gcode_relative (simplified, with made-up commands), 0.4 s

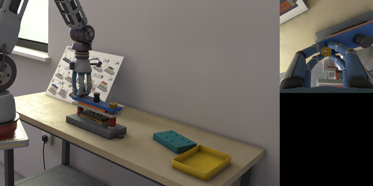R 654 173 934, 2 0 -100, 8 -100 1, 8, tips 19 -12 145, 18 12 145, -18 13 146, -18 -14 146. Camera 214 -1160 1308, 46 85 -25, 89 -46 8

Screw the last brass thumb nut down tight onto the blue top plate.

G91 G1 X-0.3 Y0.4 Z0.4 A0.0 B-0.1 C37.6 S20.7
M100 (thumb) 0.4 -1.1 1.2
M100 (index) 0.0 1.6 1.0
M100 (middle) 0.0 0.3 1.4
M100 (ring) 0.0 -1.5 1.1
